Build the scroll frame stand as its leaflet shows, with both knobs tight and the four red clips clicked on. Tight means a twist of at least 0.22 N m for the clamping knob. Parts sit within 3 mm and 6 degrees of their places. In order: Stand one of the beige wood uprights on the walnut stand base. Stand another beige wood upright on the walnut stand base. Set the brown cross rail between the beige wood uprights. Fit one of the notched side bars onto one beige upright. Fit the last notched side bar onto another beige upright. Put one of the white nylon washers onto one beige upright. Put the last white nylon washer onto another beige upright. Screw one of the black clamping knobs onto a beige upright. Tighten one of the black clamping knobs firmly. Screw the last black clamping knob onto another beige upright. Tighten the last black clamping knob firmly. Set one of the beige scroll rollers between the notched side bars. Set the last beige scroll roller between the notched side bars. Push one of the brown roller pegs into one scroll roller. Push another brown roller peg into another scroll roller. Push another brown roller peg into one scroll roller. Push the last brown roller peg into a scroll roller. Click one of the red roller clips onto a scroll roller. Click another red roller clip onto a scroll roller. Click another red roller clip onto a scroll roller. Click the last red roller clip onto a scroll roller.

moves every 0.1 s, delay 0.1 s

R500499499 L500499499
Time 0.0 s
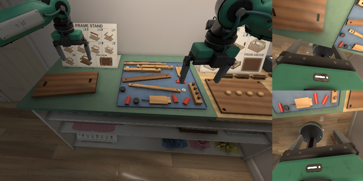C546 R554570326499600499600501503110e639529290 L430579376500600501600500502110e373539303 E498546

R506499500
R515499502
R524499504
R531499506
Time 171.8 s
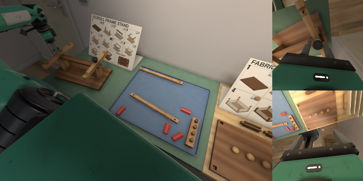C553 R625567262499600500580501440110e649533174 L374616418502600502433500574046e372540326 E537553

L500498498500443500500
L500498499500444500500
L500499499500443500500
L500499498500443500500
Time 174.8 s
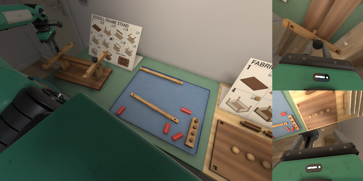C553 R625567262499600500580501440110e649533174 L374616418500600501492501400034e373538327 E537553

L501498498501554500500
L501498499500554500500
L501499499500555499500
L501499498500555499500
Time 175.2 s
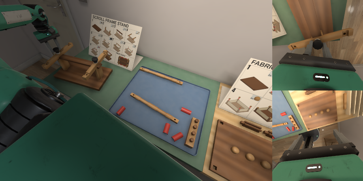C553 R625567262499600500580501440110e649533174 L374616418499600502422501438034e372538326 E537553

L501498498500554499500
L501499498500554499500
L501499498500555499500
L501499498500555499500
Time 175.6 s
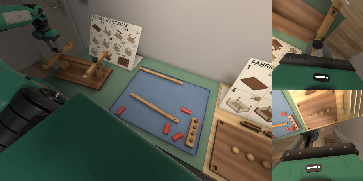C553 R625567262499600500580501440110e649533174 L374616418500600502401500515034e372538326 E537553

L501499498500554499500
L501499498499554499500
L501499498499555499500
L501499497499555499500
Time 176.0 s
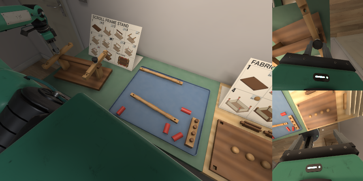C553 R625567262499600500580501440110e649533174 L374616418501600502444499583034e372539326 E537553

L501498497499554499500
L500498497499554500500
L500498497499554500500
L500498497499555501500
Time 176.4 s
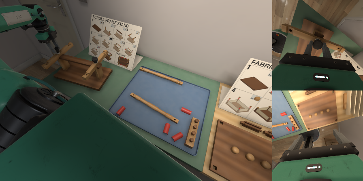C553 R625567262499600500580501440110e649533174 L374616418502600501522498597034e372540326 E537553

L500498497500555501500
L500498498500554501500
L499498498500550501500
L500498498500532500500
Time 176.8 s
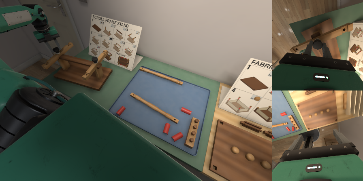C553 R625567262499600500580501440110e649533174 L374616417502600500586499550034e372541326 E537553

L500498498500512500500
hold
hold
L500498498500500500512
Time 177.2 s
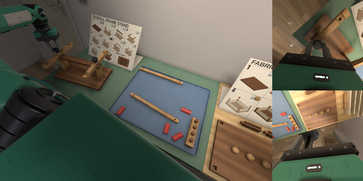C553 R625567262499600500580501440110e649533174 L374616417501600500597499523034e372541326 E537553

hold
hold
hold
L500499499500496500500
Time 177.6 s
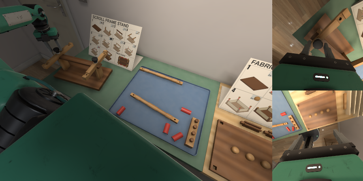C553 R625567262499600500580501440110e649533174 L374616417501600500597499523046e372541326 E537553

L500499499500476500500e500505502
L501499499500455500500
L501498498500445500500
L500498498500443500500
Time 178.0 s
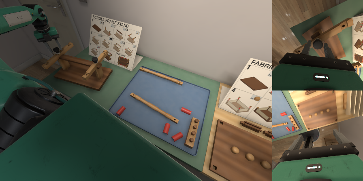C553 R625567262499600500580501440110e649533174 L374617418502600500583499555046e372542326 E537553

L500498499500443500500
L500499499500443500500
L500499499500443499500
L501498499500443499500
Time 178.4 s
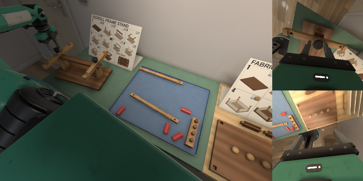C553 R625567262499600500580501440110e649533174 L374617417502600500512500599046e372541326 E537553

L500498498500443500500e499501499
L500499498500443500500
L500499499500443500500
L500499499500443500500
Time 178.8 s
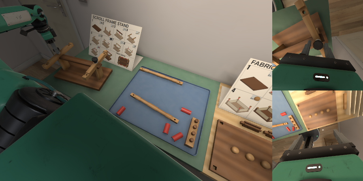C553 R625567262499600500580501440110e649533174 L374617418502600502433500574046e371540326 E537553

L500498499500443500500
L500498498500443500500
L500498498500443500500
L500498498500443500500
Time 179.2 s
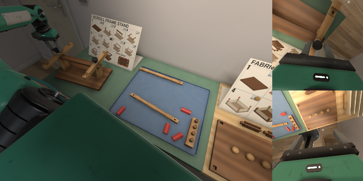C553 R625567262499600500580501440110e649533174 L374617418501600502400501497046e372539326 E537553

L500498499500443500500
L500499499500443500500
L500499498500443500500
L500499498500443500500
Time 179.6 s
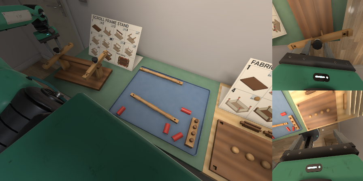C553 R625567262499600500580501440110e649533174 L374617418500600502437501422046e372538326 E537553

L501498498500443500500
L501498498500443500500e501503502
L500498498500443500500
L500499498500443499500
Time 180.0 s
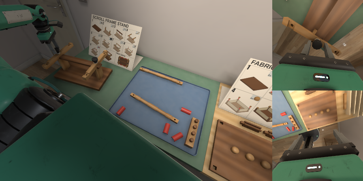C553 R625567262499600500580501440110e649533174 L374616418499600501518501402046e373537327 E537553

L500499498500443499500
L500498498500447500460
L500498498500467500460
L500498499500488500460
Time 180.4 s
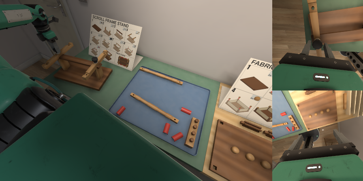C553 R625567262499600500580501440110e649533174 L374616417500600500585500447045e374536327 E537553

L500498499500498500490
L500498498500501500490
L500499498500501500490
hold
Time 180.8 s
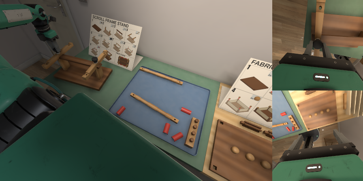C553 R625567262499600500580501440110e649533174 L374616417500600499590500456034e374536328 E537553

hold
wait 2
L500498498500514500500
L500498499500529500500
L501499499501541500500
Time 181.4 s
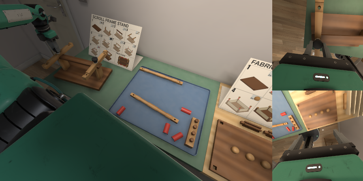C553 R625567262499600500580501440110e649533174 L374616417500600499586500449034e374536328 E537553

L501499498501550500500
L501499498500554500500
L501499499500554500500
L501499499500554500500
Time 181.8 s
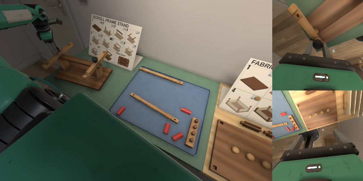C553 R625567262499600500580501440110e649533174 L374616418499600500532501405034e373537327 E537553

L501499498500555500500e498505498
L501499498501555500500
L501499498500554500500
L501499498500554500500
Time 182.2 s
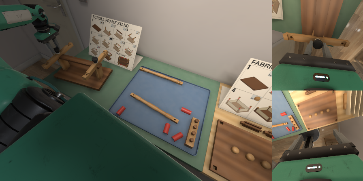C553 R625567262499600500580501440110e649533174 L374616418499600502453501412034e372537326 E537553

L501499498500555499500
L501499498500555499500
L501499499500554500500
L501499499500554500500
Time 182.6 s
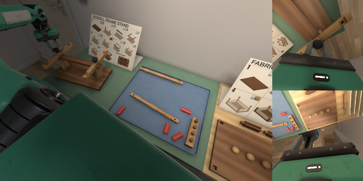C553 R625567262499600500580501440110e649533174 L374616418500600502403501475034e372538326 E537553

L501499498500554499500
L501499498500555499500
L501499498500555499500
L501499498500554499500
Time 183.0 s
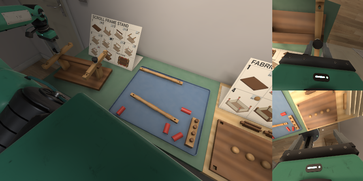C553 R625567262499600500580501440110e649533174 L374616418501600502415499553034e372539326 E537553

L500499498499554499500
L500499498499555499500
L500499497499555500500
L500499497499554500500
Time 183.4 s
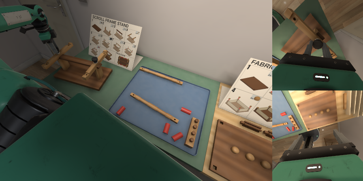C553 R625567262499600500580501440110e649533174 L374616418502600502481499598034e372540326 E537553

L500499497499554500500
L500499497500555500500
L500499498500555501500
L500499498500554501500
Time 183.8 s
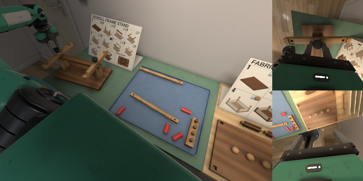C553 R625567262499600500580501440110e649533174 L374617417502600500559498581034e372541326 E537553

L500499498500550500500
L500499498500532500500
hold
L500499498500502500500
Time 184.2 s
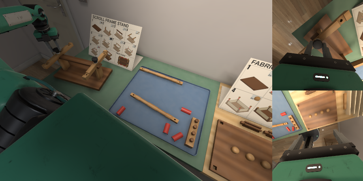C553 R625567262499600500580501440110e649533174 L374617417501600500597499526034e372542326 E537553

hold
hold
L500499499500500500512
hold
hold
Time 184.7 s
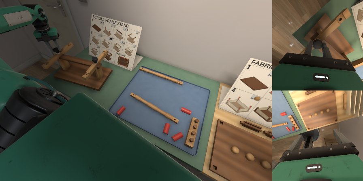C553 R625567262499600500580501440110e649533174 L374617417501600499597499524034e372542326 E537553

hold
hold
hold
L500499498500496500500e499506500
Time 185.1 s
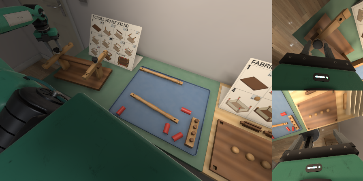C553 R625567262499600500580501440110e649533174 L374617418501600499597499524046e372542326 E537553

L501498498500476500500e499505499
L501498499500455500500
L500498499500445500500
L500498499500443500500
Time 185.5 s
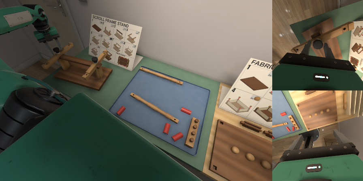C553 R625567262499600500580501440110e649533174 L374617417502600499577499564046e371543326 E537553

L500498498500443500500
L500499498500443500500
L501499499500443500500
L501498499501443500500
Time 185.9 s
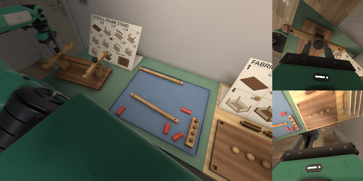C553 R625567262499600500580501440110e649533174 L374617417502600500501500600046e371542326 E537553

L500498499501443500500
L500498498500443499500
L500499498500443499500
L500499499500443500500
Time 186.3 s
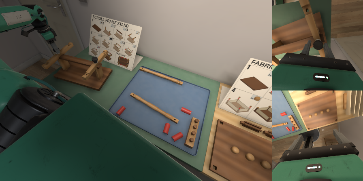C553 R625567262499600500580501440110e649533174 L374617418502600502425501566046e372540326 E537553

L500498499500443500500
L500498499500443500500
L500498498500443500500e500502501
L500499498500443500500
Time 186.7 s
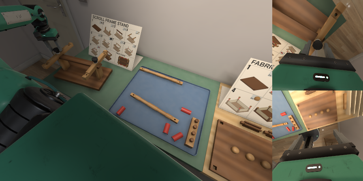C553 R625567262499600500580501440110e649533174 L374617418501600502401501486046e372538326 E537553

L500499498500443500500
L500499498500443500500
L500498499500443500500
L500498499500444500500
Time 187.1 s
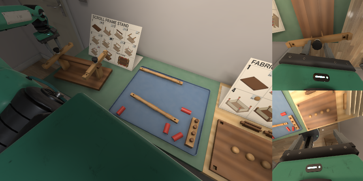C553 R625567262499600500580501440110e649533174 L374617418500600502446501416046e372538326 E537553

L500499498500443500500
L500499498500443499500
L500498498500443499500
L501498498500443500500
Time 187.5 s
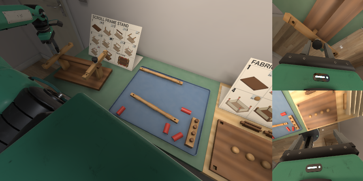C553 R625567262499600500580501440110e649533174 L374617418500600501528501404046e373537327 E537553

L501498498500443500500e500504502
L500499498500447500460
L500499498500467500460
L500499498500488500460
